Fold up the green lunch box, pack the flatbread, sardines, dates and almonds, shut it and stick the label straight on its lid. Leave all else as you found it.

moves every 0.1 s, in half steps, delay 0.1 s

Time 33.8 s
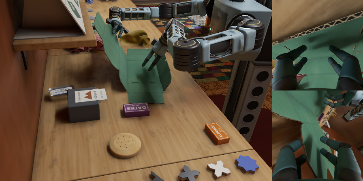C533 R475613560508525403557420484038t519467631i519521629m481521629r481478629e547597625 L521633532456589514470500405057t519537631i519464631m481463631r481537631e548586448

R474528497498504488500t500495499m500514500 L522424489475534463500
R478524497498504490500t500499500m500505500 L529454483475550469500e496458506
R482522497498504490500 L531480477479560475500e500472496
R486520498498504492500 L531494475481566477500
R492516498500502494500 L531504475485568479500
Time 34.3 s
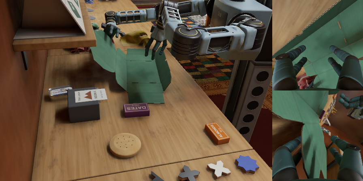C533 R469618559507522403550415484068t519457631i519541631m481542631r481458631e541595613 L526621529481598507443494418060t519538630i519462631m481463631r481537631e546576450

L531506475487570480500
L531508475489570480500
L531508475491570480500
R504502500500500500500 L529512475495568480500
L527520475497568480500
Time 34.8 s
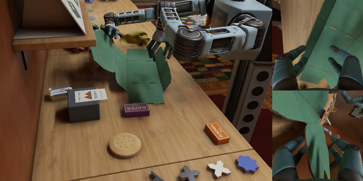C533 R468620559507522403548414484068t519457631i519542631m481542631r481458631e539592606 L533622523499600503409500458060t519538630i519462631m481463631r481537631e547577447

L517538477499560482500
L503562482498544486500
R502500500 L488580490500526492500
L480590495
L480580497
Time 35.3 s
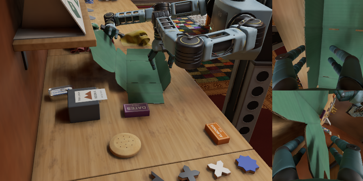C533 R468620559507522403548414484068t519457631i519542631m481542631r481458631e539592606 L534633520510599501401511492060t519538630i519462631m481462631r481537631e548582446

L488560498
L496538498
L500524500
L502518500
Lt500500501m500501501
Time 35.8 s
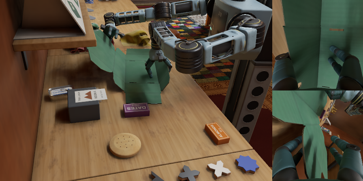C533 R468619559507522403548414484068t519457631i519542631m481542631r481458631e539592605 L532642519510600501401510493061t519538630i519461631m481461631r481538631e549587446

Li500501501r500501501
Lt499500501m500502501
Lm500503501
Lm500504501
Lt499500501
Li500503500m500505500
hold
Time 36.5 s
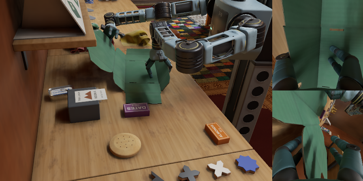C533 R469619559507522403548414484068t519457631i519542631m481542631r481458631e539592605 L532642519508600501401508493061t519538631i519461631m481460631r481538631e549587446

Lm500506500
Re496496488 L502516500 B501500500
R500504500e502506510 L504516500 B502500500
R502504500e509516530 L506516500 B503500500
R506504502e512520544 L506516502r500502500 B503500500
R508502502e513518540 L506516502 B503501500
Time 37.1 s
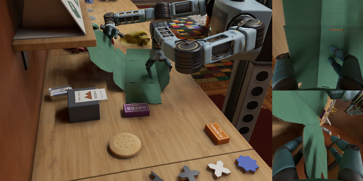C533 R468620559507522403548414484068t519457631i519542631m481542631r481458631e538593606 L532642519508600501401508493060t518538631i519462631m481462631r481537631e548587446

R510504502 L508516502 B503501500
R510502500 L508516502 B504501500
R510504502 L510516502 B504500500
R510502502 L510516502 B504500500
R510504502 L512516502500500496500t500501500m500505500 B504501500
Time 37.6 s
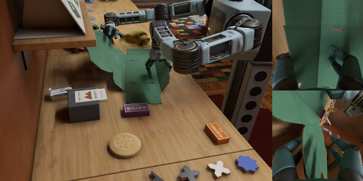C533 R468619559507522403548414484068t519457631i519542631m481542631r481458631e540596614 L532642519508600501401509493060t518538631i519462631m481462631r481538631e546587445

R512502502 L512516502 B505501500
R512502500 L512516502 B505501500
R512502502 L512516502m500504501 B505500500
R512504502 L512516500 B504500500
R510502502 L510516502 B504501500
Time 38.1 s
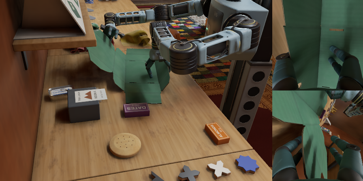C533 R468619559507522403548414484068t519457631i519542631m481542631r481458631e540598619 L532642519509600501401509493060t519538631i519462631m481462631r481538631e544587445

R510502502 L510516502r500501501 B504501500
R510502500 L510516500 B504501500
R510504502 L510516500 B504500500
R508502502 L510516500 B503500500
R506502502 L508516500 B503500500
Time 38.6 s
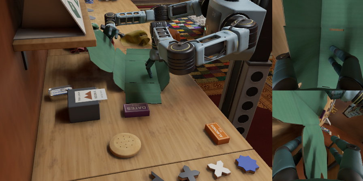C533 R468620559507522403548414484068t519457631i519542631m481542631r481458631e540600622 L532642519509600501401509493060t519538631i519462631m481462631r481539631e542588444

R506502500 L508516502t500500501 B502501500
R506504500 Lr500500501 B502501500
L504516500
hold
Lr500499500
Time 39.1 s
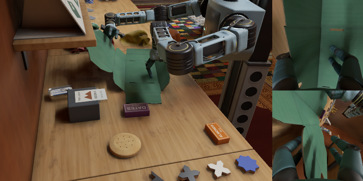C533 R469620559507522403548414484068t519457631i519542631m481542631r481458631e540600623 L532642519508600501401508493060t519539631i519462631m481463631r481539631e541588444

Lm500503500
R500502500
hold
Lt500499500
Li500501500r500498500
Li500501500m500502500
Li500501500
Li500499500
hold
Lr500498500
Lt500499500
Li500501500m500502500r500497500
R501502516t500511500i500490500m500490500r500510500 L500502500500500500500
R502504550500502500500t500512500i500488500m500488500r500511500
R505504582500504500500t500512500i500488500m500488500r500511500
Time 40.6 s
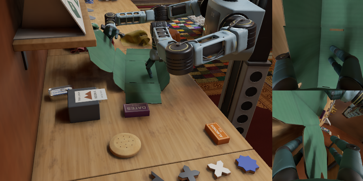C533 R469620561507522403548414484059t519462631i519538631m481539631r481462632e540600624 L532642519508600501401508493060t519538631i519462631m481462631r481537631e541588444

R508504600502504500500t500512500i500488500m500488500r500512500 Lm500502501r500501500
R507510594508506496500t500512500i500488500m500488500r500512500
R499522572525508485500t500512500i500487500m500487500r500513500 Lm500501501
R494532546537510475500t500506500i500494500m500493500r500507500
R491538524547512470500t500506498i500490497m500490497r500510497 Lt500501500
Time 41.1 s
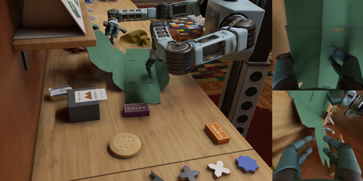C533 R469622579504529404542413475023t519481631i519520631m481521632r481479632e543599630 L532642519508600501401508493059t519537631i519462631m481463632r481537631e541588444

R490542510549516470500t500504500i500496500m500496500r500505500e490466504
R488542506551518470500t500506498i500490497m500490497r500510497 Lm500501500
R490540504551522470500t500501501i500499501m500499501r500501501
R490540504551524472500t500505498i500491497m500491497r500509497 Lm500500499
R490542504551526474500t500499501i500503501m500502501r500498501
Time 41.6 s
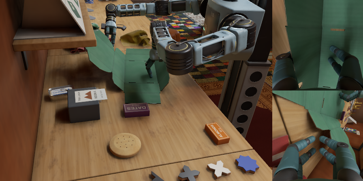C533 R466632582503561421517422440010t519486630i519512630m481513630r481487630e541592630 L532642519508600501401508493060t519538631i519462631m481463632r481538631e541588444

R488542504551528476500i500503501
R490536502543524482500
R494522500528516489500
hold
hold
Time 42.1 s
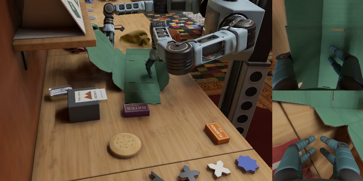C533 R464639583502582442495442418012t519486631i519514631m481514631r481486631e538588627 L532642519508600500401508493060t519538631i519462631m481462631r481538631e541588444

hold
Lm500500501
hold
L502508500
L502514498
L502516498
Lt500499500
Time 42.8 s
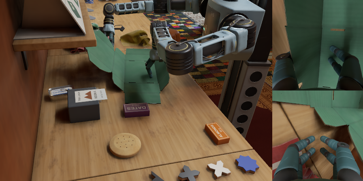C533 R464639583502582443495443418012t519486631i519514631m481514631r481486631e538588627 L532642519508600501401508493060t519538631i519462631m481461632r481538631e541588444

hold
Lm500501500
Lr500501501
Lt500500501
R506504494496498502500 Lm500501499
R519510485490496504500 Lm500502499
R529512479484494505500
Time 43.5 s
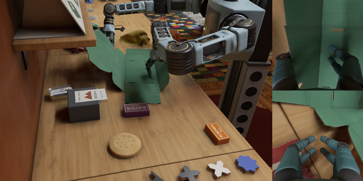C533 R465639582502581442495442419012t519486631i519514631m481514631r481486631e538588627 L532642519506600501400506493060t519538631i519462631m481461631r481537631e541588444

R537502481486494503500 Lt500500501r500502501
R540492487488494504500 Li500499500
R542484492490494504500
R548482494490496504500e534496545 Lm500500501
R556480492492496502500e540492547 Lr500503500
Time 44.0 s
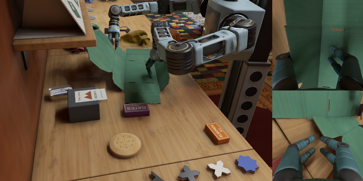C533 R472638579502576435501435424012t519486631i519514631m481514631r481486631e544591635 L532642519506600500400506493060t519538631i519461631m481463630r481537631e541587444

R567482484e546488550
R573484479506498500500 Li500501500
R571484469516498501500
R560484454522498501500i500501501 Lr500504500
R552486442524498501500
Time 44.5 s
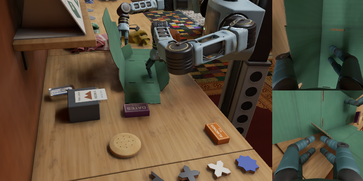C533 R486634575502578437503437422012t519486631i519514631m481514631r481486631e553588645 L532642519506600500400506493060t519538631i519462631m481461631r481537631e541588444

R550492436526498501500
R546496436530500501500
R532500435536500499500
R511504430540500501500 Lt500499500
R487510427542500502500 Lr500501501
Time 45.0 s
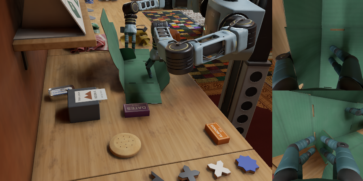C533 R496633562502590456503456410012t519486631i519514631m481513630r481486631e549585642 L532642519506600500400506493061t519539631i519462631m481462631r481539631e541587444

R474512439536500501500m500502501
R479508461524500501500m500503501
Re481486473
Rm500503501
Rm500503501
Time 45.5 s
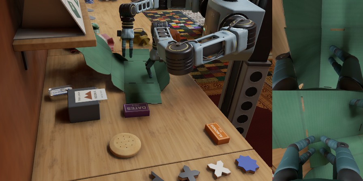C533 R492634553501597474503474403012t519486631i519515631m481513630r481486631e538582628 L531642519506600500400506493060t519538631i519462631m481462631r481539631e541588444

Lm500500499
R502502502498500500500m500503501 Lt499499500
R509496524482496499500
R516488553464494499500m500503501 Lr500500501
R519482585460494499500m500502501
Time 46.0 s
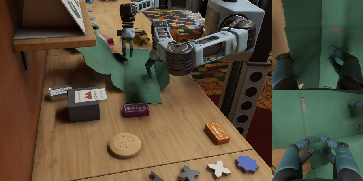C533 R493634555502595469504469405012t519486631i519515631m481516631r481486631e539582630 L531642519506600501400506493060t518538631i519462631m481462630r481539631e541588444

R516478605470498499500m500501501 Lm500500501
R518478613482498499500m500499500
R526478613488500498500m500498499
R557480590486500497500
R590482563480500497500e608482564 Lt500499501
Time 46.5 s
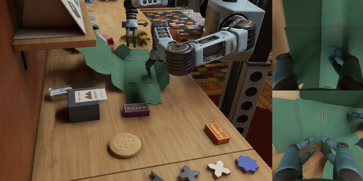C533 R498628577502588452505452413012t519486631i519515631m481516632r481486631e555583648 L531642519506600501400506493060t518538631i519462631m481462631r481539631e541588443

R617484542478498497500e622474560
R627486533476498497500
R629488529476498497500 Lr500499500
R629490525476500497500
R625504516480500495500 Lt501499500
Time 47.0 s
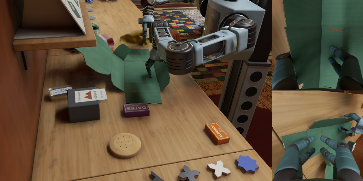C533 R522625586503578438505438422012t519486631i519515631m481515631r481486631e582578660 L531642519506600500400506493060t518538631i519462631m481462631r481539631e541587444

R620524504486498496500e614468502
R586548491
R545568480
R509576474
R485574471
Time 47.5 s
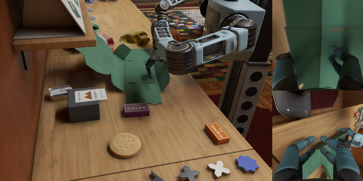C533 R541632585504573432505432427013t519486631i519515631m481515631r481486631e602572662 L532642519506600500400506493060t519538631i519462631m481462631r481539631e541588444

R461550477
R439522480 Lr500498501
R427494477506502502500
R427478469512502502500
R440470454518500503500
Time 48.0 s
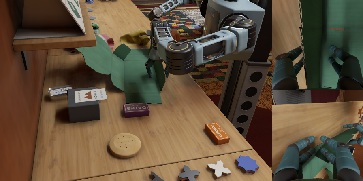C533 R531639580505574433505433426013t519486631i519515631m481514631r481486631e588578661 L531642519506600500400506493060t519538631i519462631m481462631r481538631e541587444

R450468440522500503500
R454474432526502503500
R455484428528502503500
R459490428532502503500
R469496427538500503500m500501501
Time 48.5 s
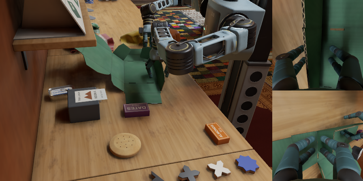C533 R519634568504585447505447415012t519486631i519514631m481514631r481486631e569583656 L531642519506600500400506493060t519538631i519462631m481462631r481538631e541588444

R497502424542500503500i500501500e393494426 Lr500498501
R521508427544500504500
R528508447534500503500i500503500
Lr500498500
Lt500499501
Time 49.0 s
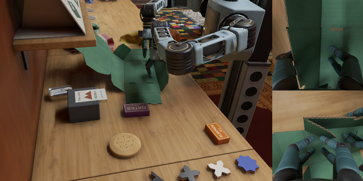C533 R520634554502596473506473404011t519486631i519513630m481515632r481486631e548582641 L531642519506600501400506493060t519538631i519462631m481462631r481538631e541587444

R502502500i500503501
R490498512490500500500
R477494527478500499500
R466494547468502499500i500502501 L504504500
R466496557464500499500 L504496500t500500501
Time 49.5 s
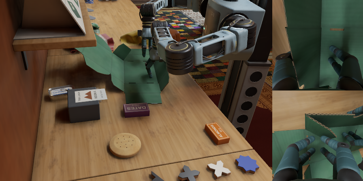C533 R518633557502594467506467406013t519486631i519516631m481515632r481486631e549583642 L531642519506600500400506493060t519538631i519462631m481462631r481538631e541587444

R474498545472500499500 L504494500t500499500
Ri500499500m500500499 Lt500499500r500501500
Lt500500499
R500502500 L502500498
Ri500499500
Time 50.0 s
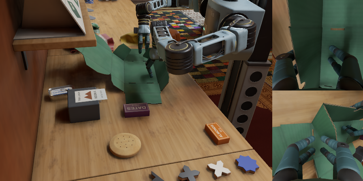C533 R514633563503588453506453412013t519486631i519515631m481515631r481486631e558584650 L532641519508600500401508493059t519537631i519462631m481462631r481537631e541587444

Lt500501500
hold
hold
R502504498
hold
hold
